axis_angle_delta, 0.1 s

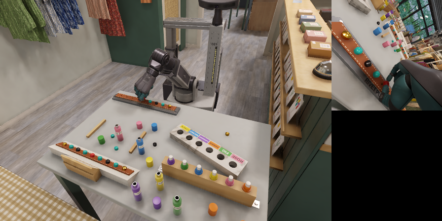R 517 -100 29, -4 -37 -93, 100 -10 0, 0, tips 18 34 104, 19 61 104, 7 34 78, -8 29 70, -18 31 63. Base. Camera 1221 309 581, -73 -29 -62, -34 94 -5

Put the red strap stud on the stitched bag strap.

position: 0.0 0.2 -0.3; rotation: 0.91 0.05 0.41 0.1; thumb: 0.0 0.2 -0.1; index: 0.1 -0.3 -0.1; middle: 0.0 0.0 0.0; ring: 0.0 0.0 -0.1; little: 0.1 0.0 0.1
base: 0.0 0.0 0.0
